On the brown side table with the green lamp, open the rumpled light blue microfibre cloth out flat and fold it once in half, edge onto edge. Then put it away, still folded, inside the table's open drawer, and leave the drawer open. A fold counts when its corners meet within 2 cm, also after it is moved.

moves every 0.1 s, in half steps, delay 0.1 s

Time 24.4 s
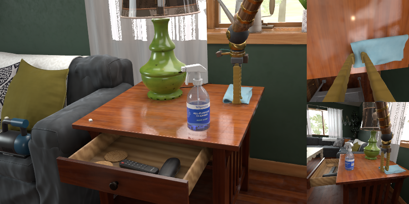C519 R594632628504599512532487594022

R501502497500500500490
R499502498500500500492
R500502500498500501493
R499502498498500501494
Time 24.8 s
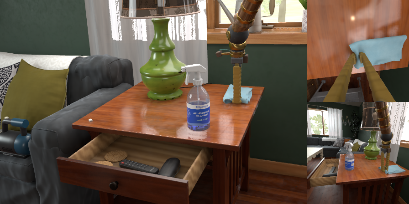C519 R594632628504599512532487594011

R501504497500500500495
R501504497500500500495
R499502498500502500495
hold
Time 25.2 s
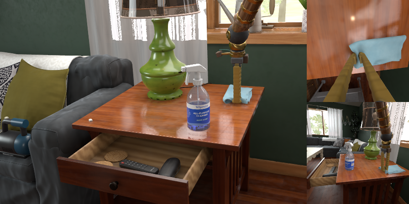C519 R594632628504599512532487594009

R501504497497500499500
hold
hold
R501484502496500502500
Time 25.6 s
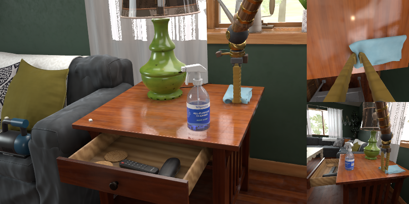C519 R594632628504599512533488594009

R502460504491500505500
R502432508487500505500
R503412510482500505500
R502400512487500505500
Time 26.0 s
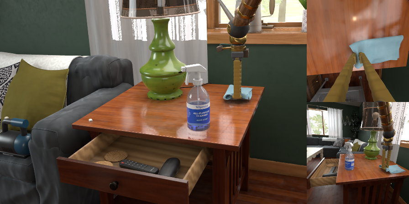C519 R594622629502600505533495594008

R502400512
R499400512
R496400509497502499500
R489400506497506499500
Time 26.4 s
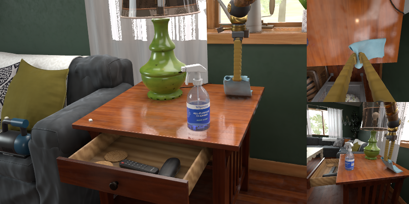C519 R594600631500600501533499594008

R486402498500512500500
R479404491500518500500
R475412486500520500500
R477430487500516500500
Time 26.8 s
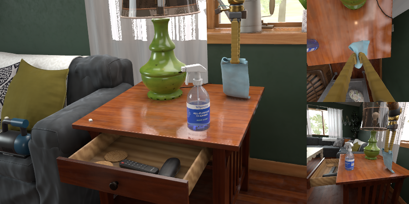C519 R591580631500600501542499591007

R485454490498512501500
R493476495498508501500
hold
hold
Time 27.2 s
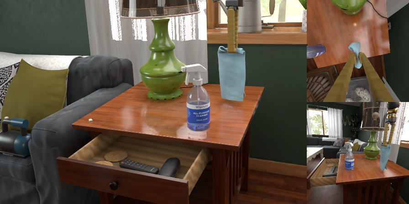C519 R588571629500600500549500587007

hold
hold
hold
hold
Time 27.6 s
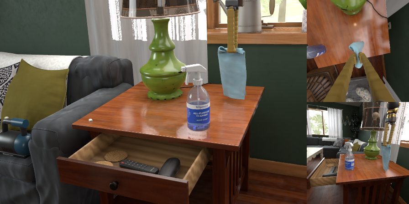C519 R588571629500600500549500587007

hold
R496498479500506500510
R494498458500512500530
R491498444500514500500
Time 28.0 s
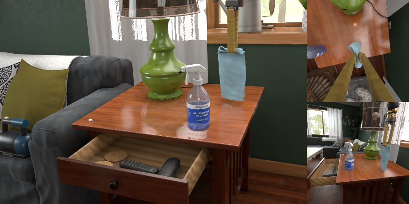C519 R587571626500600500551500586007

R489498436500516500500
R488498421500522500500
R488498409500526500500
R486498396498528501500
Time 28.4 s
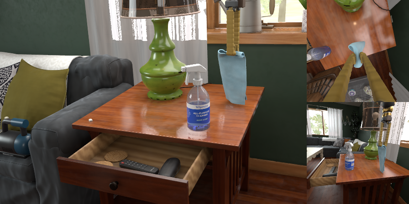C519 R585571611500600501563499578024

R485498390498528501500
R487498389497530499500
R487498389497530499500
R485498388497530499500
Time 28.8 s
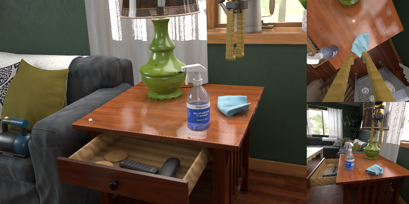C519 R582571587500600501578499562038

R483498389498528501500
R481500390496528502500
R476498390496530502500
R469498394496530500500
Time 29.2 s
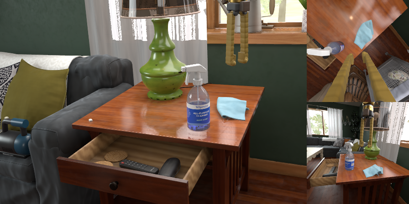C519 R578571564500600501590499544038

R461498399497530499500
R449500403498530501500
R438500408496530502500
R425500417496530502500
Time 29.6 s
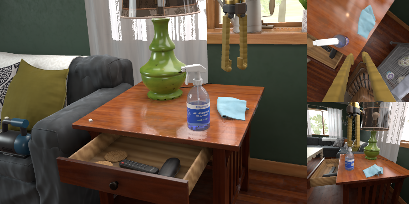C519 R568571542501600502598499522038

R415498429496528502500
R406500445498528501500
R399500458498528501500
R392500471497530504500
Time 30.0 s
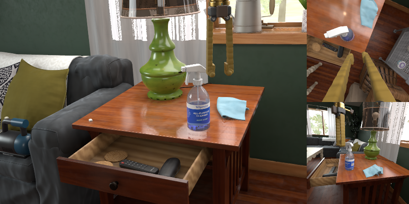C519 R550571528502600501600498500038

R390502479497532504500
R390510483497532504500
R395520485499530503500
R415542484499526503500
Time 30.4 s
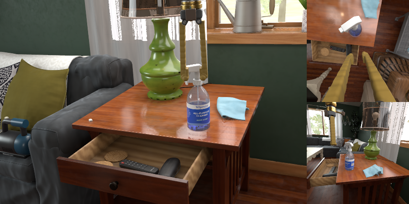C519 R526572523501600500597499477038

R435564480500522504500
R448576482500520504500
R449576488499518503500
R441568504499510503500
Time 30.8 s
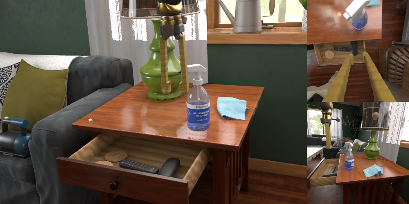C519 R513586519501600500592499461038

R431556518
R422546527
R418540534
R419540535
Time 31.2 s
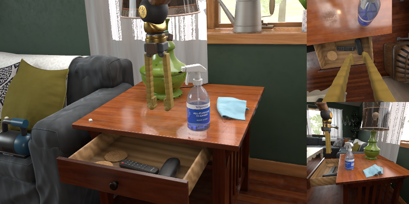C519 R497598523501600500591499459038

R419544535
R421548535
R423550534
R425554530
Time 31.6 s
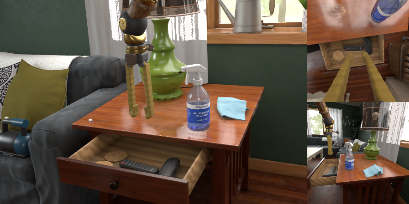C519 R480608531501600499591499459038

R429556528
R435560527
R440562527
R442566523
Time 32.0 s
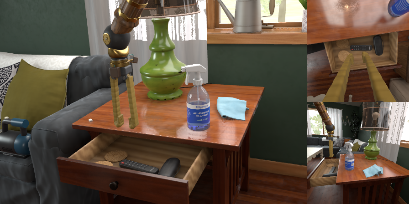C519 R465621537501600499591499459038

R442566523
R446562522
R451558519
R456554519
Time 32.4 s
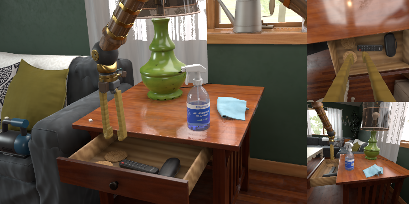C519 R453634542501600499591499459038

R459554517
R461552516
R463552515
R466544513
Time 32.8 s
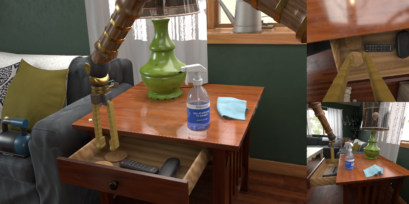C519 R444646546501600499591499459038

R472538510
R478530509
R483526507
R489514506
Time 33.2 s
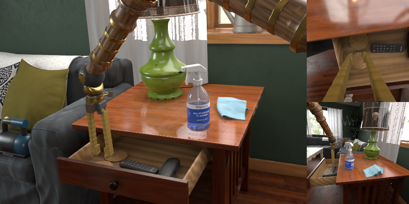C519 R439654548501600500591499459038

R496506502
hold
hold
hold
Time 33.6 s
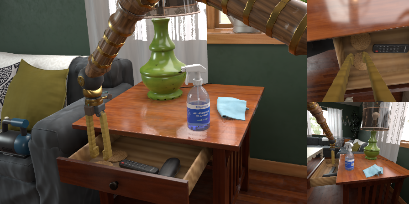C519 R438656549500600500591500459038

hold
R502498499500500500496
hold
R500486500
R500466500
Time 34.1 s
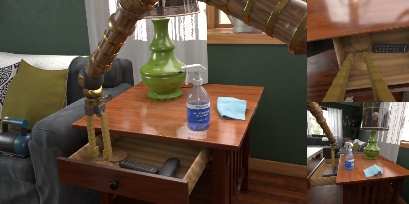C519 R438655548500600500591500459034

R502440499500500500505
R504422500
R508408503500500500506
R517404502
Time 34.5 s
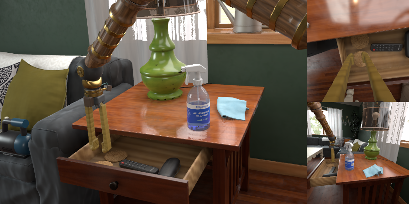C519 R438642549500600500591500459034

R526400502
R536398504
R539398506
R540398508
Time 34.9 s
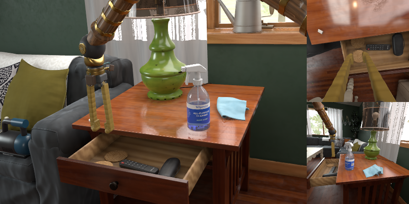C519 R444620549499600501591501459040

R537412506
R527434504
R516462501
R507484501
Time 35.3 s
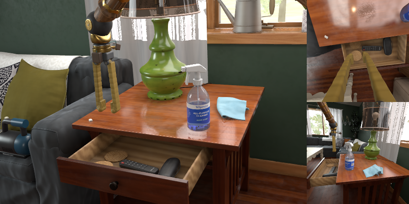C519 R451603550499600500591501459040

R500496500
hold
hold
R520500512500496500500
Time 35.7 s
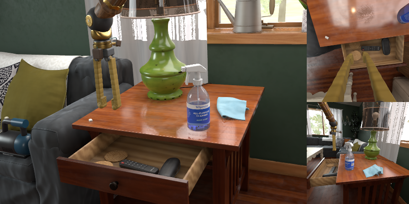C519 R452602550500600500591500459040

R542500528500492500500
R566500544499486503500
R582502554499482503500
R591502558501480502500
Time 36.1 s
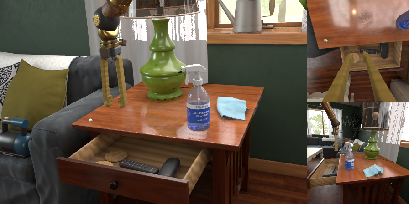C519 R462603557499600500594501466040

R593502557501478502500
R594502559500478500500
R592502560500480500500
R593504557501480502500
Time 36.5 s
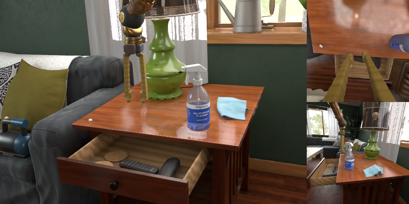C519 R482603570497600499598503481040

R594504555501480502497
R594504555500480500500
R594504555500480500500
R595506556501480502500
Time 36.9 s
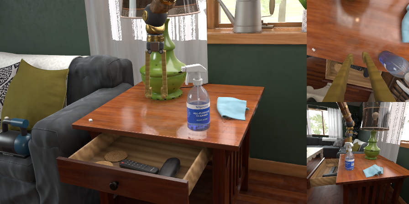C519 R502605582495600498600505496040

R596506554501480502500
R595508552500478500500
R595508552500478500500
R596510554500480500500
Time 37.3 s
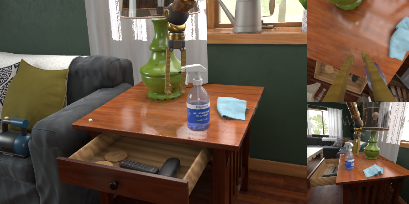C519 R523606593493600497599507512037

R597510551503480501500
R596512549503480501497
R597510551501480502500
R597512551500480500500
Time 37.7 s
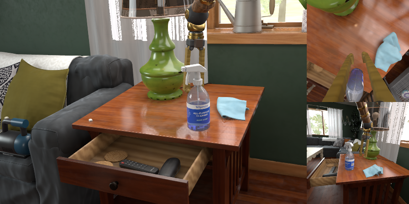C519 R544609604492600496596509527037

R596510549500480500500
R597514547500480500500
R598514548501480502500
R598514548501480502500
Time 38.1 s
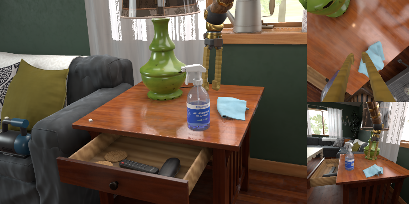C519 R565611615491599494590510541034

R598516546501480502500
R597518547501480502500
R593514544502480499500
R574514534502484499500
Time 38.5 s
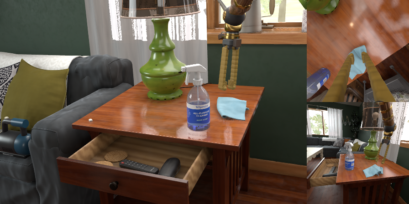C519 R586615625490599493583513555034

R551508525502488499500
R526504511
hold
R500500500
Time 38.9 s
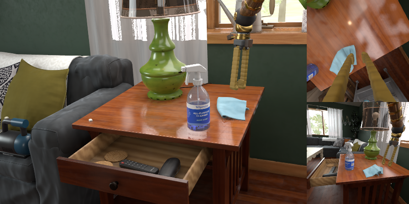C519 R595617629490599493579512561034

R498500501500500500500
hold
R499502498
R501518493504504495500
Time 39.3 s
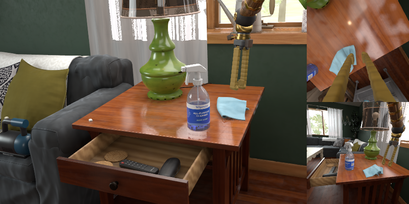C519 R595617629490599493579512561034

R500538487506506490503
R501550484509506486500
R501554484510508488500
R499542489507506492500
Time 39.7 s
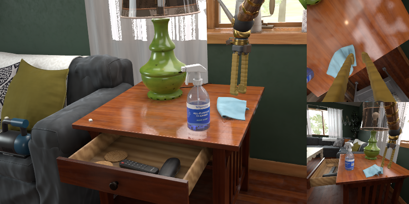C519 R595625627497600498582504558034

R500528496
R502518504501496497500
R502514512502490499500
R501508529500480500500
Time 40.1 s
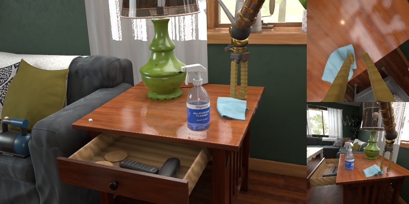C519 R595631626500600500582500558037

R503502544500470500500
R504500550500466500500
R504500550502466499500
R504498547502466499500
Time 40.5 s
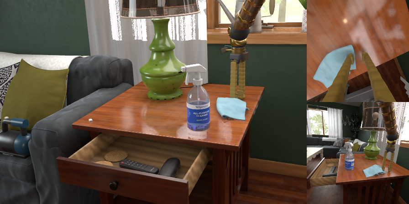C519 R596632636500600499567500574037

R504498546500468500500
R503492544501470502500
R502484535501476502500
R498466513496486502500
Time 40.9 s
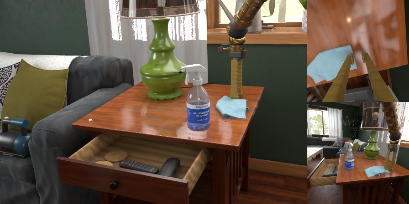C519 R597631645500600499548501588037

R493450490493494504500
R488446477488500506500
R487458471486500507500
R492478480489500506500
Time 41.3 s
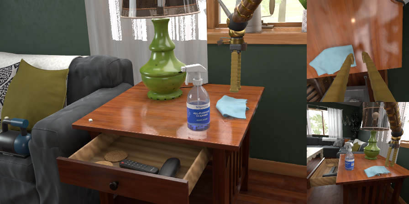C519 R595621643496600493544508589037

hold
hold
R500500500
R499500498500502500500
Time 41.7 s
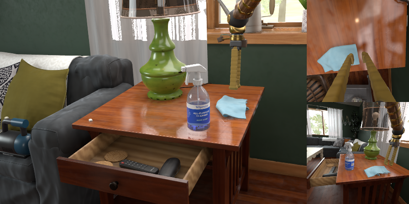C519 R594619641495599490544512589037

R498500483500510500500
R498500465500522500500
R497498452501530497500
R496496445501534497497
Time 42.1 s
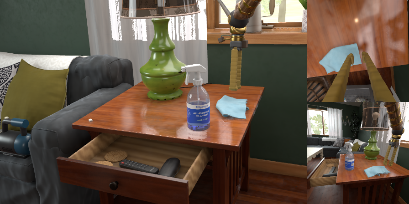C519 R594620636494599490554511584037

R494496442501536497500
R494496442500536500500
R493498443500536500500
R493498443499536498500
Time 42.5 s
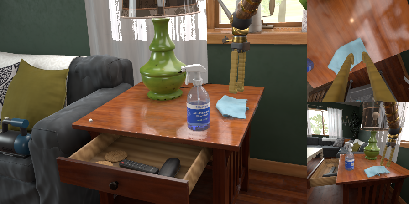C519 R593619624493600494574509566034

R494498442499536498500
R494498442499534498497
R495498444501534497500
R495500444501536497500
